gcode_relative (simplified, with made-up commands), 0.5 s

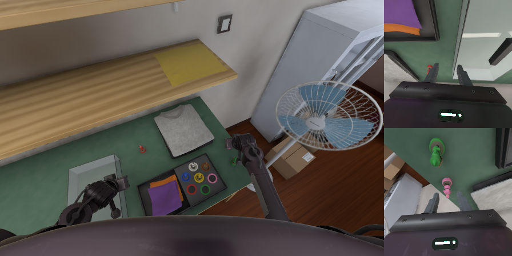R 547 -217 82, 47 1 -88, -2 100 0, 44. L 322 317 137, 44 16 -88, -34 94 0, 45. Base. Head 0 54. Camera 125 1 822, 58 0 -81, 0 -100 0

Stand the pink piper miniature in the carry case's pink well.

T1 G91 G1 X20.2 Y0.3 Z-44.1
T2 G91 G1 X0.6 Y-0.5 Z0.2
